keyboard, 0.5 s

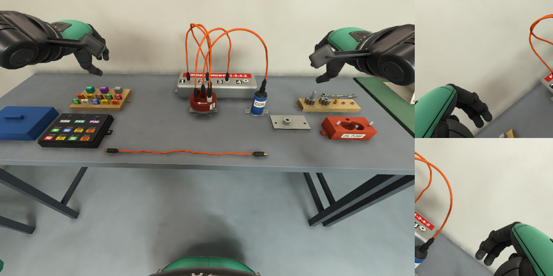R 272 200 395, 13 86 49, 4 -50 87, 29, tips 15 25 124, 24 69 125, 6 69 125, -10 40 66, -22 39 60. L -269 193 419, -11 87 48, -3 48 -88, 29, tips 15 -25 124, 24 -69 125, 6 -69 125, -10 -40 66, -21 -39 59. Base. Camera 498, 0 75 66, 100 0 0

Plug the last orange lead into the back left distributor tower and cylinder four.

R> a63 f117 s33 k23 j1 L> a40 f126 s35 k22 j1 x1
